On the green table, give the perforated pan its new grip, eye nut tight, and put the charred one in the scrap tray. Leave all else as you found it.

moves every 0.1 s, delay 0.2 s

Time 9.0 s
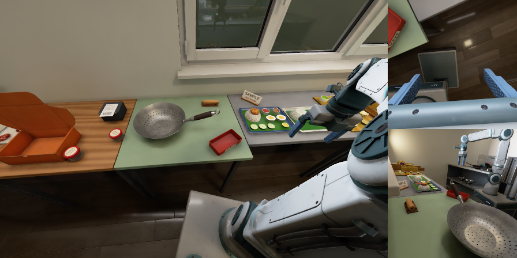C549 R607593315500600500598500478110e547517252

hold
B502500506
B509500520
B517501540
R499500502 B525501557
B529502567
B530502567
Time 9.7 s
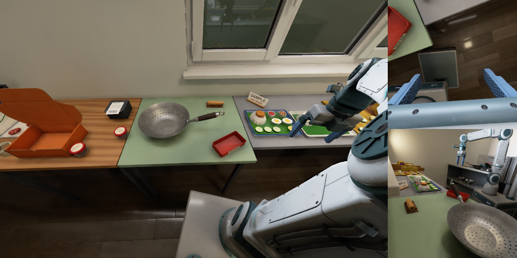C549 R607593315500600500598500478110e547517251

R500500501 B527502561
R500500500 B521501546
B512500527
hold
R501500498
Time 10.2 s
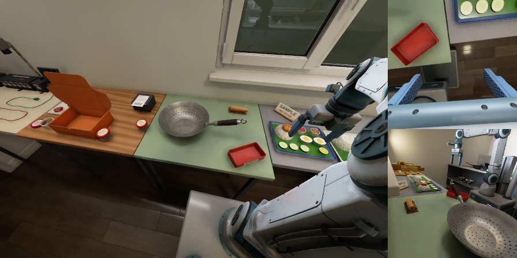C549 R606593315500600500598499478110e547517251

hold
hold
hold
hold
R498501501500503502500
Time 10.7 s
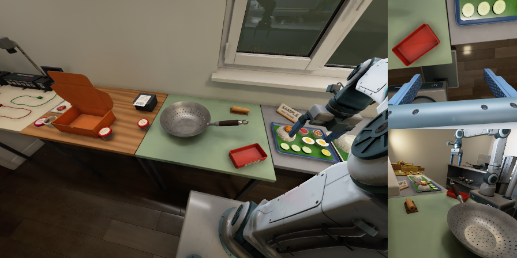C549 R607593315500600500598499478110e547517252

R495503504500507505500
R491505507499513511500
R487508511499520516500
R482511516499527522500
R478513519498533527500
R476513521495535530500
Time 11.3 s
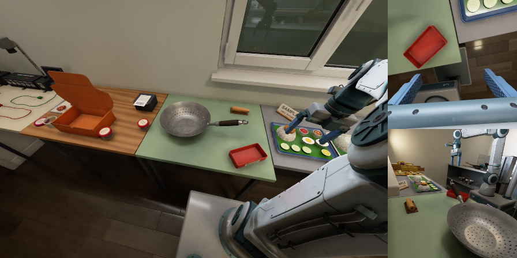C549 R602596318484599501589515458110e553518258

R476513522493535532500
R476512523490534533500
R476511522487532534500
R477510522484529535500
R479509521483525534500
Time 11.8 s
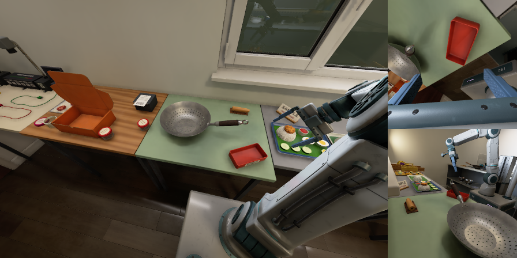C549 R592602328444582513540541418110e563521268

R483507519484521530500
R486506515487517524500
R490504510491512517500
R494502506495507510500
R498501503498503505500
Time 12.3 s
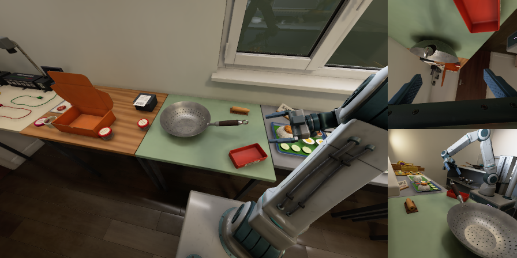C549 R582606338416548525484522404110e574527280

R499500501
hold
hold
R499502504500500500495
R497505510500500500482
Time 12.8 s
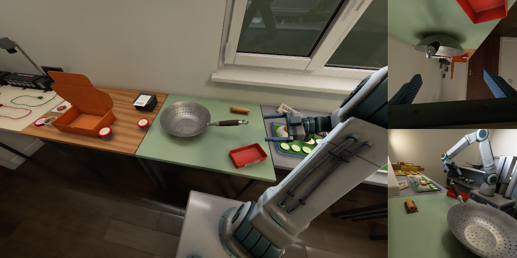C549 R581607340413541529475516404110e576528282

R495511519501500500500
R493515527502501499484
R491518533
R489518535501501499484
R485518531
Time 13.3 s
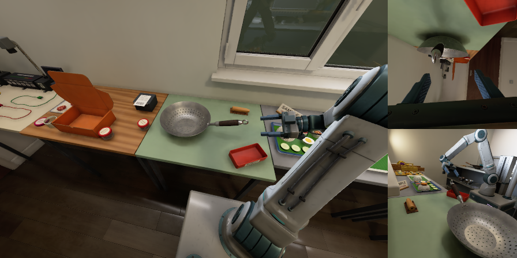C549 R579610346414541530475517405076e577530286

R482516524501501500490
R479513516
R478511510
R483508506
R489505503
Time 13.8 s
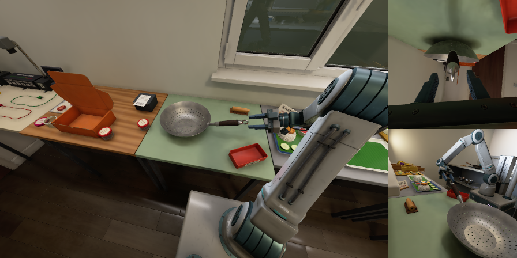C549 R571619360414541531474518405050e578535294

R496502502
hold
R500500500
hold
hold
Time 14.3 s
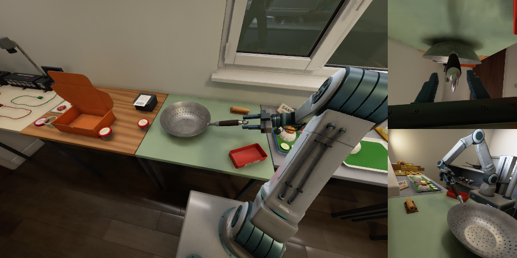C549 R566621362414541531474518405050e577535296

R500499499500499500486
R500498499500499500472
R500497499
R500497498
hold
hold
